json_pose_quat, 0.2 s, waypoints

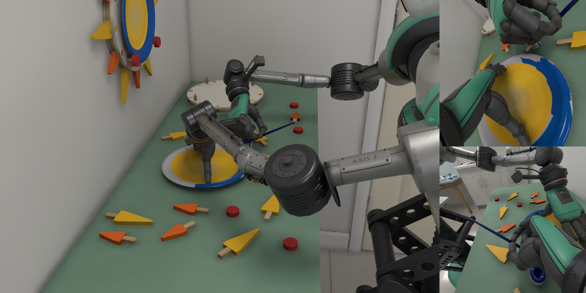R 439 -200 65, -65 26 -71, 33 94 4, 0, tips 17 38 106, 19 54 108, 7 45 62, -10 43 56, -22 42 51. L 576 -132 3, 0 0 -100, -24 97 0, 96, tips 15 37 106, 21 -130 107, 4 -130 109, -13 -131 105, -31 -125 83. Base. Camera 331 878 603, 18 -87 -46, -98 -19 -3
{"right": {"position": [0.439, -0.200, 0.065], "rotation": [0.369, -0.148, -0.914, -0.080], "gripper": 0.000, "thumb": [0.017, 0.038, 0.106], "index": [0.019, 0.054, 0.108], "middle": [0.007, 0.045, 0.062], "ring": [-0.010, 0.043, 0.056], "little": [-0.022, 0.042, 0.051]}, "left": {"position": [0.576, -0.132, 0.003], "rotation": [0.001, -0.123, 0.992, -0.002], "gripper": 0.096, "thumb": [0.015, 0.037, 0.106], "index": [0.021, -0.130, 0.107], "middle": [0.004, -0.130, 0.109], "ring": [-0.013, -0.131, 0.105], "little": [-0.031, -0.125, 0.083]}, "base": [0.000, 0.000, 0.000]}

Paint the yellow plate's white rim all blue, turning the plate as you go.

{"right": {"position": [0.424, -0.172, 0.064], "rotation": [0.363, -0.214, -0.901, -0.106], "thumb": [0.020, 0.059, 0.095], "index": [0.026, 0.030, 0.081]}, "left": {"position": [0.576, -0.130, -0.002], "rotation": [-0.001, -0.123, 0.992, -0.001], "index": [0.021, -0.129, 0.107], "middle": [0.003, -0.132, 0.108]}}
